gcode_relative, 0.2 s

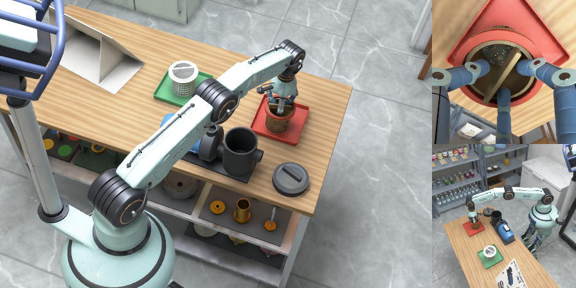R 676 -168 115, -1 0 -100, 92 39 -1, 37, tips 0 -28 146, 23 13 147, -23 13 146. Base. Camera -503 -555 1625, 50 27 -82, 50 -86 2

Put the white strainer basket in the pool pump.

G91 G1 X0.0 Y0.0 Z0.0 A0.0 B0.0 C0.0 S37.5
